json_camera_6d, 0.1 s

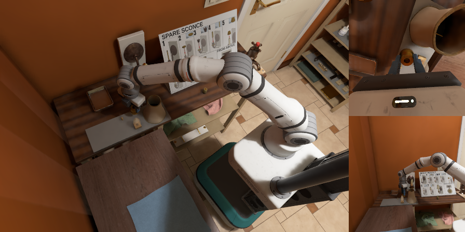R -181 -39 1000, -6 45 89, 80 55 -22, 31. Base. Camera 962, 7 -45 -89
{"arm": {"position": [-0.181, -0.039, 1.000], "rotation": [0.593, -0.703, 0.393, 0.803, 0.552, -0.224], "gripper": 0.031}, "base": [0.000, 0.000, 0.000]}

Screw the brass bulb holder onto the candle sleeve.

{"arm": {"position": [-0.161, -0.085, 0.963], "rotation": [0.230, -0.862, 0.451, 0.972, 0.231, -0.054], "gripper": 0.025}, "base": [0.000, 0.000, 0.000]}
